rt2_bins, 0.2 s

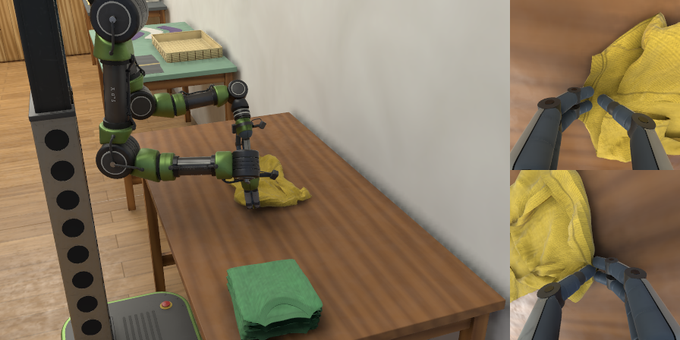R 411 -200 29, 17 27 -95, -27 -91 -30, 0, tips 0 -8 144, 12 5 146, -12 5 145. L 493 150 17, 0 0 -100, 0 -100 0, 5, tips 0 12 145, 12 -10 147, -12 -11 146. Base. Camera -49 -1675 876, 27 86 -43, 95 -31 -3

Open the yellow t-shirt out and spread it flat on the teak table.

0 128 131 128 128 127 132 255 128 128 128 128 128 128 128 128 128 128 134 128 128 128 128 242 128 128 128 128 128 128 128 127 129 128 128 128
